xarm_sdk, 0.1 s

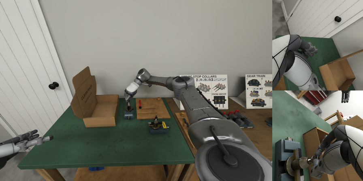R 701 -379 121, 26 22 -94, -34 93 12, 0, tips 18 40 122, 20 62 125, 7 49 67, -11 46 61. L 519 90 258, 43 -86 -29, -77 -51 37, 104, tips 9 10 133, 25 -112 135, 6 -113 135, -11 -113 131. Base. Camera 130 -53 572, 72 -50 -49, -57 -82 0
right.set_servo_cartesian([700.9, -378.9, 121.1, 172.8, 18.6, -162.5])
right.set_gripper_position(0)
right.move_thumb(18.0, 40.2, 122.1)
right.move_index(20.3, 62.2, 124.7)
right.move_middle(6.9, 48.8, 67.5)
right.move_ring(-11.2, 46.2, 60.5)
left.set_servo_cartesian([519.0, 89.7, 257.6, 127.6, -61.9, -7.6])
left.set_gripper_position(850)
left.move_thumb(8.8, 9.9, 133.1)
left.move_index(24.9, -112.5, 134.8)
left.move_middle(6.5, -112.5, 135.3)
left.move_ring(-11.4, -113.2, 131.3)
base.move(0.0, 0.0, 0.0)

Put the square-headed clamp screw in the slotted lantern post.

right.set_servo_cartesian([701.6, -379.4, 120.7, 172.7, 18.7, -162.5])
right.set_gripper_position(6)
right.move_thumb(17.9, 38.9, 122.0)
right.move_index(21.0, 63.5, 123.7)
right.move_middle(6.9, 48.0, 67.6)
right.move_ring(-11.1, 45.7, 60.5)
left.set_servo_cartesian([519.1, 89.8, 257.6, 127.5, -62.0, -7.6])
base.move(-0.1, 0.1, 0.0)
